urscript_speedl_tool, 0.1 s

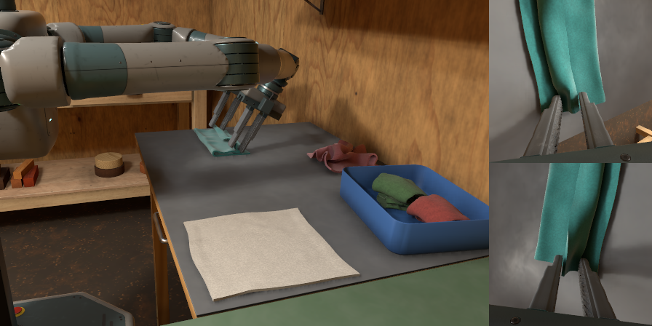R -9 376 1141, -47 88 -9, 83 47 31, 25. L -78 375 1334, -44 88 -15, -83 -47 -29, 26. Base. Camera 1203, 1 35 94, 100 -3 0

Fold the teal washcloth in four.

speedl(in_tool([0.002, -0.009, -0.016, 0.00, 0.00, 0.00]), a=5) # right
rq_move(194) # right
speedl(in_tool([-0.003, 0.008, -0.018, 0.00, 0.00, 0.00]), a=5) # left
rq_move(191) # left
set_base([0.000, 0.000, 0.00])
